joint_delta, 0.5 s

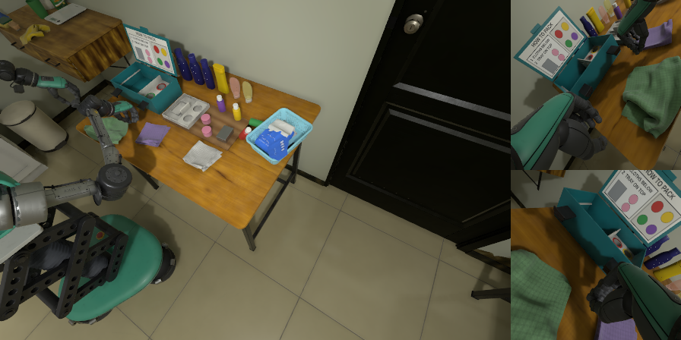R joints 60 17 -60 93 22 -77 46, 577 26 766, 1 0 -100, 97 24 1, 0, tips 13 42 123, 22 49 125, 3 51 126, -13 51 122, -28 53 109. L joints -21 118 13 114 101 -23 4, 519 286 832, 0 1 -100, -86 51 0, 23, tips 15 -28 125, 21 -66 126, 4 -65 126, -12 -67 121, -27 -69 109. Torso joints 172. Base. Camera 230 -888 1528, 42 30 -86, 48 -87 -7

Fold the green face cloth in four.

R504459488476476472539531t501479501i501520501m500518500r500518500l500516500 L499500500500500501500499t500500500i500500500m500500500r500500500l500500500 B500500500
